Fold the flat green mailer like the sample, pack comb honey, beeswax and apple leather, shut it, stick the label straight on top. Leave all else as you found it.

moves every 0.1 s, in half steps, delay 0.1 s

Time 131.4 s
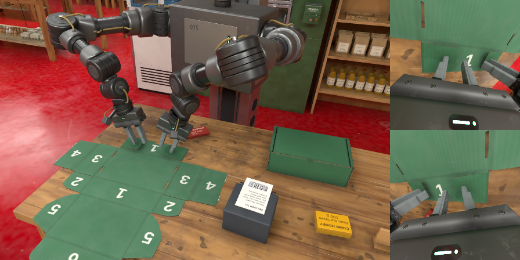C533 R453661472532594489411534529031e387574517 L477661465468594511410466529032e529561415

R487434501500500500500e494446517 L511434496500500500500e520436503
R477412501503500507500e501420513 L519412488498500494500e526406511
R466414496505500513540e510416505 L525414475495500487540
R450440466504500516540 L522440442495500483540
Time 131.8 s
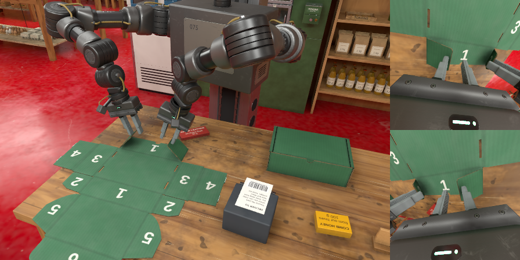C533 R450648472530595490410531529031e386565519 L480648463470595510410468529032e532550416

R435470433504500516540 L515470406496500484540
R427496412505500513540 L511496384497500486540
R425508407505500513532 L509508380497500486537
R427516411505500513500 L509516385495500487500e523506487
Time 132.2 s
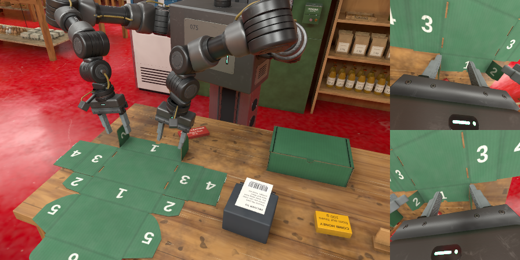C533 R437643459521598493407522530073e391556515 L483643444480598507407479530070e541542414

R426524415503500514500 L508522389495500487500e511514489
R429534416503500514500 L509532391495500487500e501520491
R429544416503500514500 L509542391495500487500e496536489
R431552417504500516500 L510550393495500487500e490550487
